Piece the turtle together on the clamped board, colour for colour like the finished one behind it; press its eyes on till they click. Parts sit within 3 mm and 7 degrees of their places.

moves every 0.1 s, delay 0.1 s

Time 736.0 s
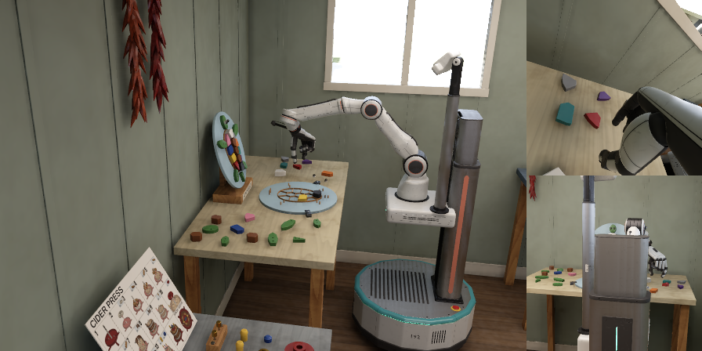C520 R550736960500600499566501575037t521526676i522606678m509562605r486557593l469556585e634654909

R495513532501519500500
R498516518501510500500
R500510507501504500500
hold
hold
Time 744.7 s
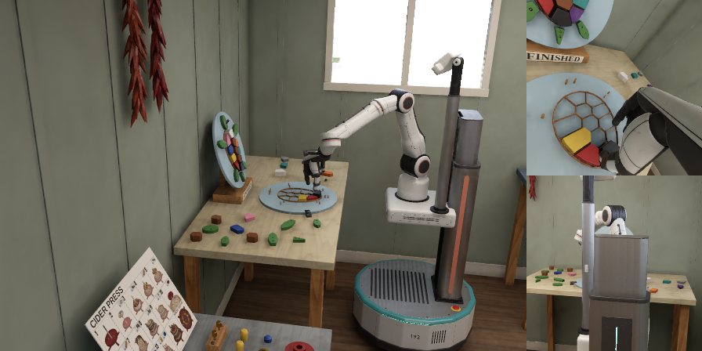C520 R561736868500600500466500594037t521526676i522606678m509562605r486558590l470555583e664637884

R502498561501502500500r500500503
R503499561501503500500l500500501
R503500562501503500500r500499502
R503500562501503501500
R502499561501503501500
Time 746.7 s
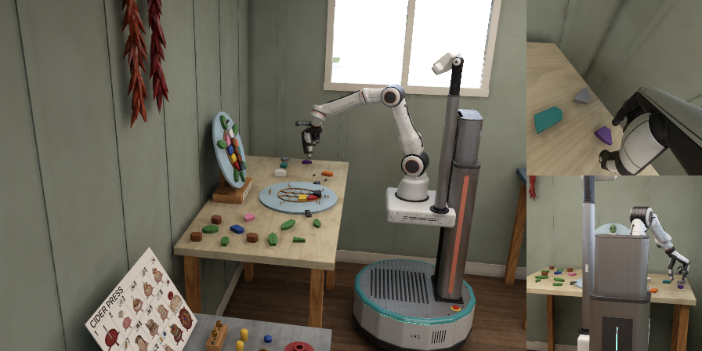C520 R563739991501600499482501598037t521526676i522606678m509562605r486557594l470555585e660640914

R500503501501500501500
hold
hold
hold
hold
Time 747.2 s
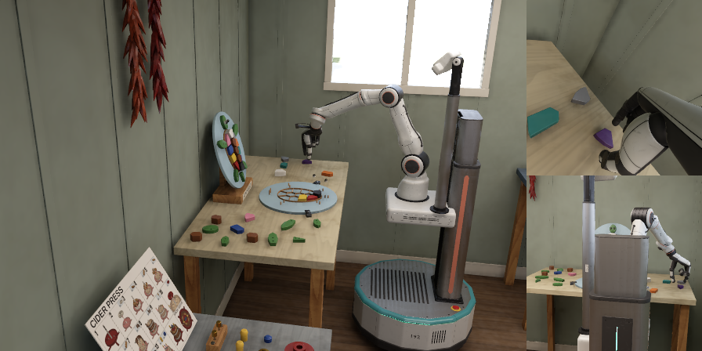C520 R563742993500600500482500598037t521526676i522606678m509562605r486557594l470555585e659640915

R501499499
R501499498
hold
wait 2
R500505505t500505500i499496500
R499510509
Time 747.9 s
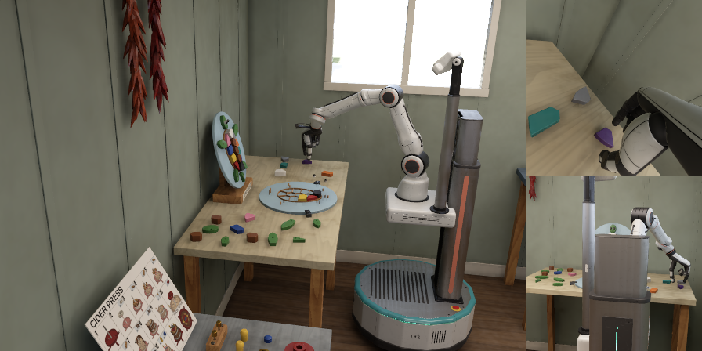C520 R563742993500600500482500598037t521526676i522606678m509562605r486557594l470555585e658641916

R499513508i500496500
R500511504t500499500i500499500
R501511501t501504500i501495500m500500499r500501498l501500499
R501510500t500501500i500498500m500500501r500501500l501500500
R501506500t500503500i500497500m500500501
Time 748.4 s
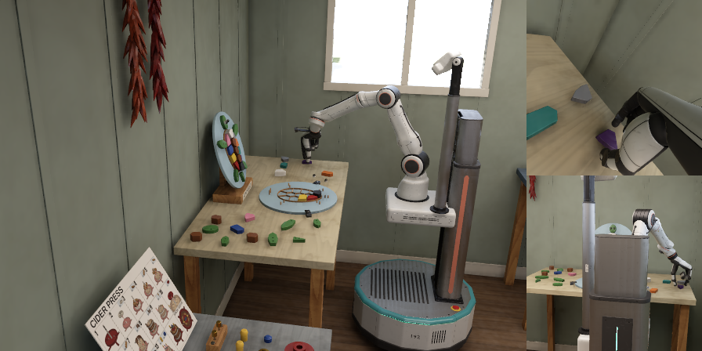C520 R562749995500600500482500598028t522532676i522601678m509562604r486557593l470555584e655643918

Rt500509499i500490498m500500497r500500497l500501497
Rt500501500i500498500m500501500r499500500l500500499
Ri500503501m500500501l500500501
Rt500499501i500501501r500500502
Rt500507501i500492500
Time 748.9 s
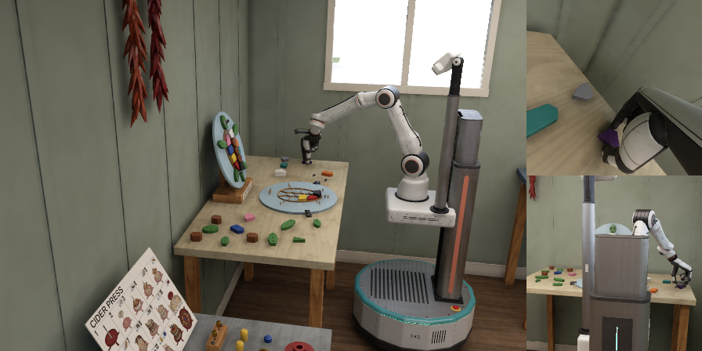C520 R562750996500600500482500598024t521535676i522598678m509562604r486557593l470556584e655643918

Rt500511501i500488500
Rt500505499i500495499r500500499l500500499
Rt501510497i501490497m500500496r500500496l500500497
Rt501516495i502484495l501500496
R501497499t501517495i502484495m500500495r500500496l501501496
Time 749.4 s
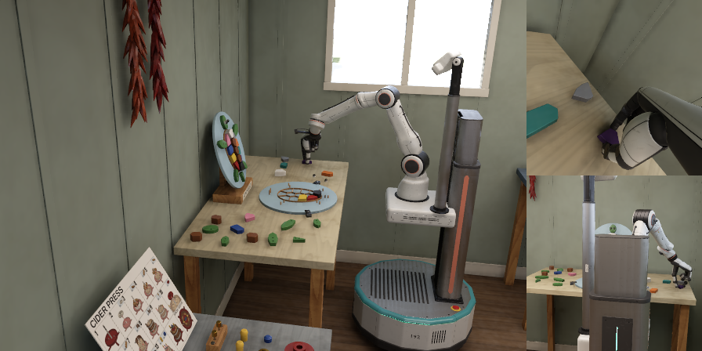C520 R562750996500600500482500598014t522541676i522591678m509562603r486557591l469556583e655643918

R501489499i502483495m500500495r500500496l501501496
R501480500r500500496l501501497
R501474499m500500496r500501496l501501497
R501474494500497500500m500500496r500501496l500501497
R501477482500491500500
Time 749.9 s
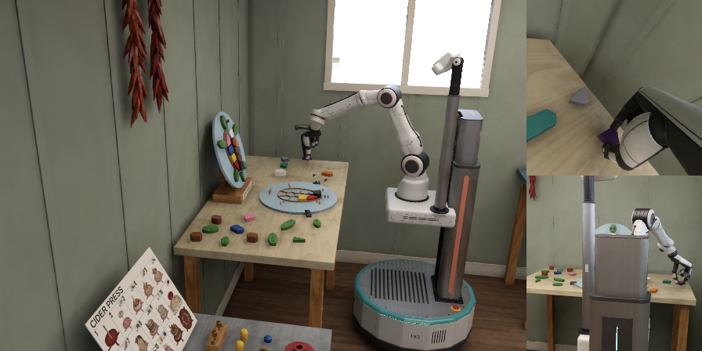C520 R562743995500600500482500598013t521542676i522591678m509562597r486557586l470557577e657641917

R501481468500484500500m500500496r499501496l500501497
R501487455500477500500
R501493447500473500500m500501497r499502498l500501498
R501498443499471500500
R500499441499470500500m500502498r500502499
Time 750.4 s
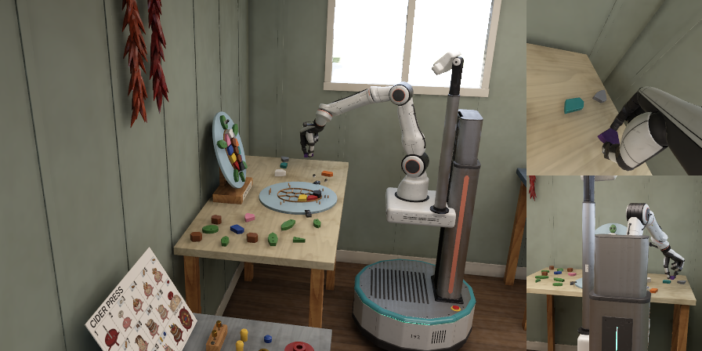C520 R562735977500600501450499587014t521542676i521591678m509562591r486559581l469559573e670635908

R500499440498469500500
R501499441498469500500
R501500442498470500500
R501500442498470500500
R500499443498470500500
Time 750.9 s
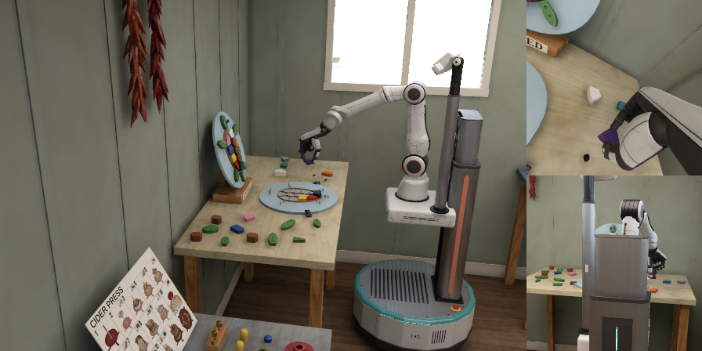C520 R563735941501600502409500541015t521542676i521591678m510564589r486561580l469559573e686632899

R500499441497470500500
R500500440497469500500
R500500440497469500500
R500500440497470500500
R500500440497469500500
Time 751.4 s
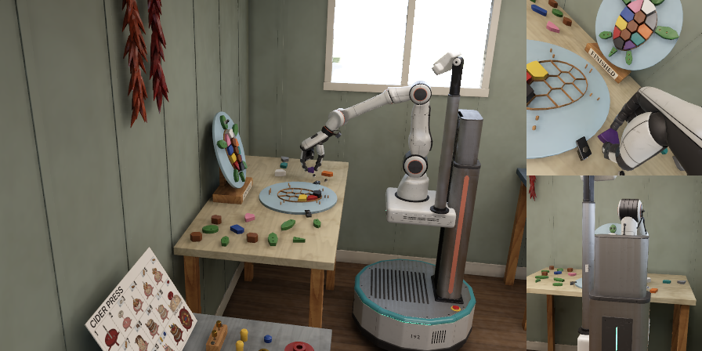C520 R563735909501600502401501484015t521542676i521591678m510564589r486561580l469559573e688632898

R500500440497469500500
R500500441497470500500
R500501446497472500500
R501504452497475500500
R501508466498482499500
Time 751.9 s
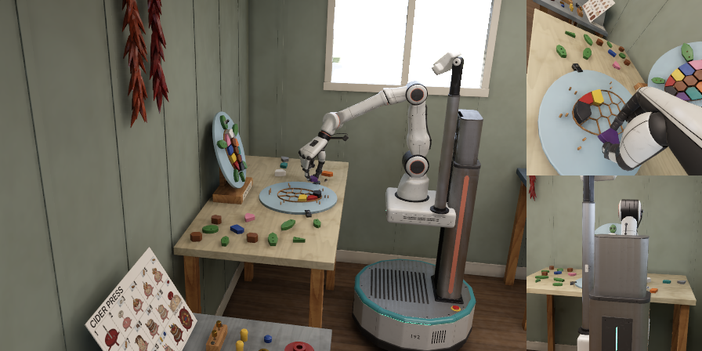C520 R563735878500600502425501434015t521542676i521591678m510564589r486561580l469559573e680633898

R500510479498489499500
R501507490
R501503498
hold
hold
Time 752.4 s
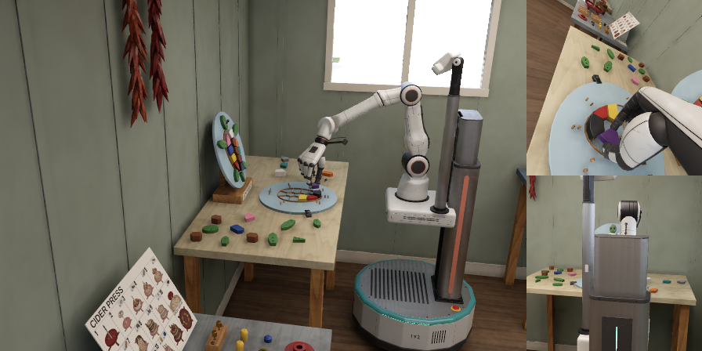C520 R563739870500600501435501424015t521542676i521591678m510564589r486561580l469559573e676633898

hold
hold
hold
R501499501
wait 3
R501502502500499500500
R501506503
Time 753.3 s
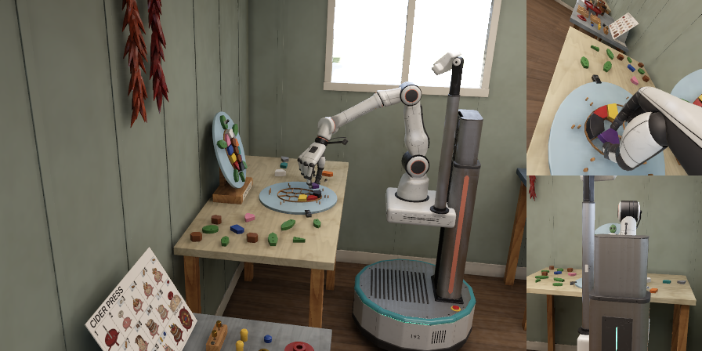C520 R563739870500600500435500424015t521542676i521591678m510564589r486561580l469559573e676633898

R501508503500499500500
R501507501
R501508501
R501508500
R501509500
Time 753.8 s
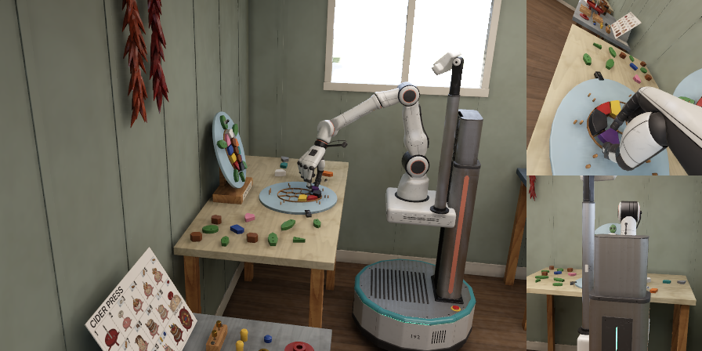C520 R563744871501600500436501423015t521542676i521591678m510564589r486561580l469559573e673634898

R501508500
R501505501
hold
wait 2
Rt500508498i501491498
R501498500t499500500i500499500
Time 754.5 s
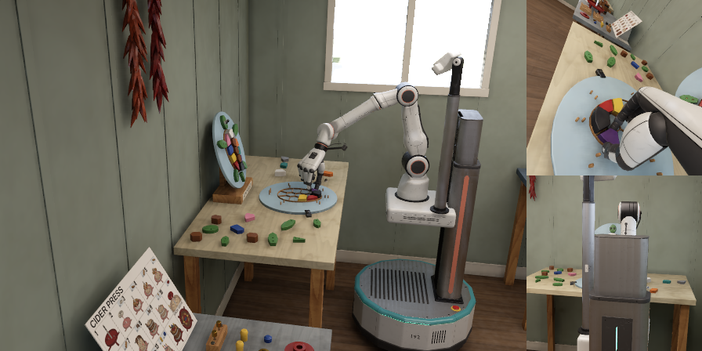C520 R563747871500600500436501423015t521542676i521591678m510564589r486561580l469559573e672634898

R501499500t500499500i500501500
Rt500499500i500501500
Rt500498500i500502500
R500498501t500498500i500503500
Rt500491500i500509500m500497504r500499502l500499502
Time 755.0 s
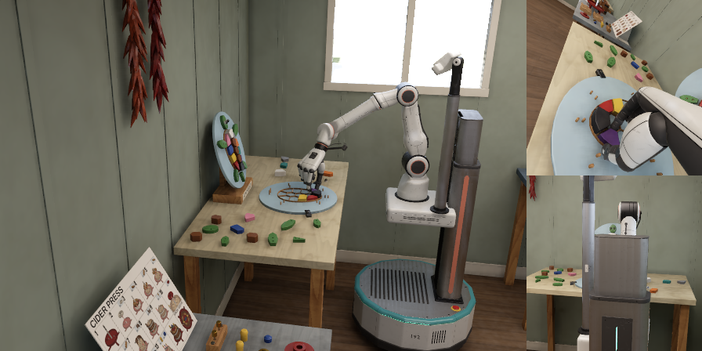C520 R564746871500600500436501423019t521539676i521593678m509564589r486561580l469559573e672634898

R501496501t501486500i500514500m500499505r500497509l501496505
R501489501t501485500i500515500m499499508l501497507
R500481503m499500509r500499504l501499504
R498479515500503500500m500500509r500500503l500500502
R496480529500506500500m500500507r500500503l500500502
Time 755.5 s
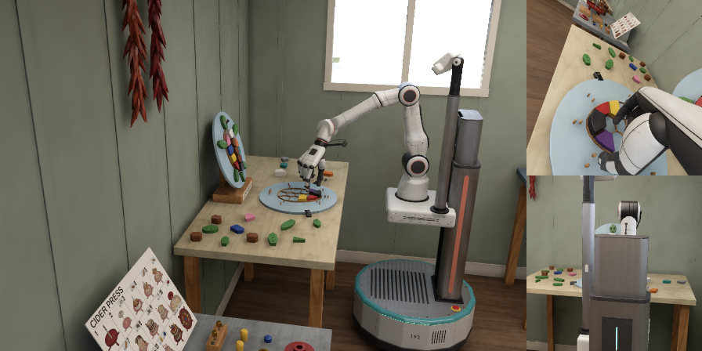C520 R563741872500600500435500424043t522522676i521611678m509562600r486558588l470556579e674634898

R493486542500508500500r500499504
R490493551500509500500r500500503l501500502
R489498557500510500500r500500502l501500502
R489500558500511500500l501500503
R489500559501511500500r500500501
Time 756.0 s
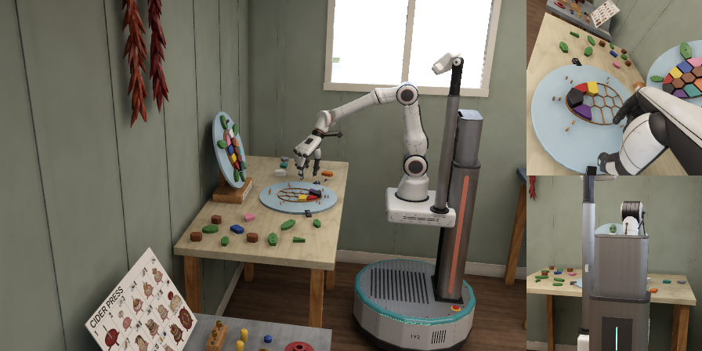C520 R558736898500600499423499436045t522521676i521612678m509562605r486557593l470556583e674634901

R489500559501511500500
R489500559501511500500
R489500559501511500500
R489500559502511500500
R489500560502511500500
